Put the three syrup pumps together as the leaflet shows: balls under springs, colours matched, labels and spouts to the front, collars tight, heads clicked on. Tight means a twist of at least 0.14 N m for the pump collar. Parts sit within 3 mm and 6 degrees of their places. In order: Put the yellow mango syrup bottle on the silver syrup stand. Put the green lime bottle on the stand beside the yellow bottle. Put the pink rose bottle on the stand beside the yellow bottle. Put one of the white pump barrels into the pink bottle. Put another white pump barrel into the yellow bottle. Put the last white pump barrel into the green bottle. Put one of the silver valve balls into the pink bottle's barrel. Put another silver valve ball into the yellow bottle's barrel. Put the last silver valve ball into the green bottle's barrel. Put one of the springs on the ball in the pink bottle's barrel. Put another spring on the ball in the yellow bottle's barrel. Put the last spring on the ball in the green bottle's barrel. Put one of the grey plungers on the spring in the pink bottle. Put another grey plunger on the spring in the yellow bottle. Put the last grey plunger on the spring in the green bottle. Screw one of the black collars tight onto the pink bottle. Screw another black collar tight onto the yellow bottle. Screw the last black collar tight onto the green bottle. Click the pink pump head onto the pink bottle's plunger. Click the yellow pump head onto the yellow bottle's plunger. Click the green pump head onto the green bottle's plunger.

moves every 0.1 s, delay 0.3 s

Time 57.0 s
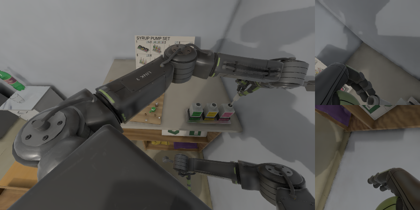C554 R549683263523575438559540570096t515488623i521606624m504606625r487607622l472604602e584596253 L597596342494599512470510405013t515467625i523438625m506439626r490457556l478458551e515548324 E537553

L498516500
L499515499
L499515499
L499516499
L499516500e500515497
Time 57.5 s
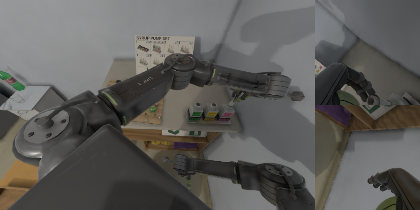C554 R549683263523575438559540570096t515488623i521606624m504606625r487607622l472604602e584596253 L597608342494599512470510405013t515467625i523438625m506439626r490457556l478458551e515555323 E537553

L499514499
L499511499
L499507499
L499503500
L499500499
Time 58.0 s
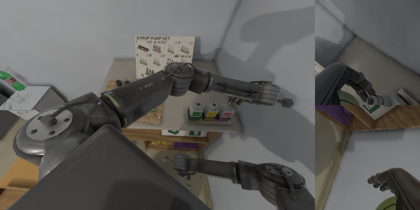C554 R549683263523575438559540570096t515488623i521606624m504606625r487607622l472604602e584596253 L597617342494599512470509405013t515467625i523438625m506439626r490457556l478458551e515561322 E537553

hold
L499499499
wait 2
Lt501490497i499505499m500507497
L499498499t500496499i500502500m500502499
L499497499t500501500i500499500m500499500
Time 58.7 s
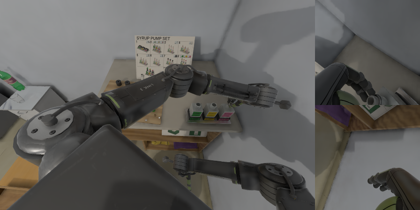C554 R549683263523575438559540570096t515488623i521606624m504606625r487607622l472604602e584596253 L597619342494599512470510405013t515467625i523438625m506439626r490457556l478458551e515563322 E537553

Lt500503500i500497500m500497500
L499496500t500505500i500495500m500494500
L498495500t500514500i500487500m500487500r500502504l500502504
L496490501t500511500i500491500m500490500l500501503
L492485504500501499500t501507500i500496500r500502507l501502506
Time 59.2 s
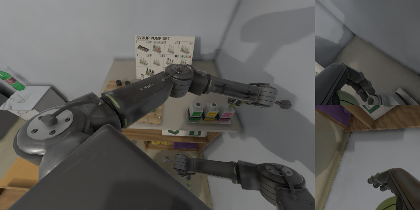C554 R549683263523575438559540570096t515488623i521606624m504606625r487607622l472604602e584596253 L597618342494599512470510405016t514468625i524436625m506438626r490457556l478458551e515563322 E537553

L479483511499501499500r500500504
L466486519498502500500i500501500r500500503l500500503
L455489526498502499500r500500502l500500502e457494533
L449491529499502499500r500500502l500500502e447492533
L446492530499502500500r500500502
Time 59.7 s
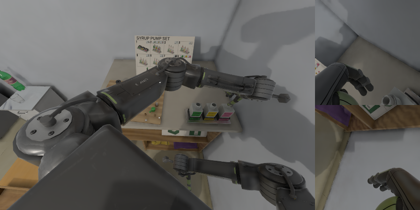C554 R549683263523575438559540570096t515488623i521606624m504606625r487607622l472604602e584596253 L590612345495599511469509405039t515480625i524427626m506426626r490459562l479461557e510560327 E537553

L447494530498502500500r500500502
L448495530498502499500
L447497530498502500500r500501501e443496512
L447497530498502500500e444495507
L448498530499502500500e446495503
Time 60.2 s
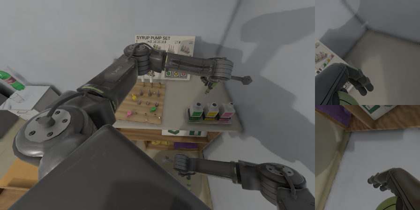C554 R549682263523575438559540570096t515488623i521606624m504606625r487607622l472604602e584595253 L566608360497600509465507407039t515480625i524427626m506426626r490459565l478461559e482557343 E537553

L448500529499502500500e448496499
L448499529498502499500
L448498530498502499500
L448501530499502500500
L448502530499502500500
